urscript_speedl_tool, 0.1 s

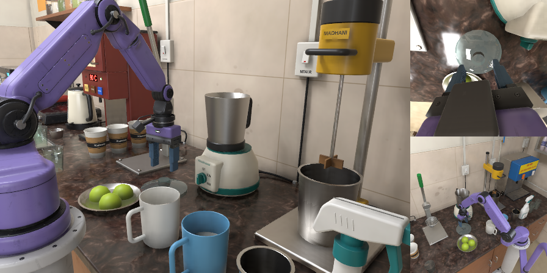R -119 327 862, 0 100 0, 84 0 -54, 64. Camera 1236, 0 27 96, 100 -1 0

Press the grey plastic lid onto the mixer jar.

speedl(in_tool([0.005, -0.001, 0.022, 0.00, 0.00, 0.00]), a=5)
rq_move(82)
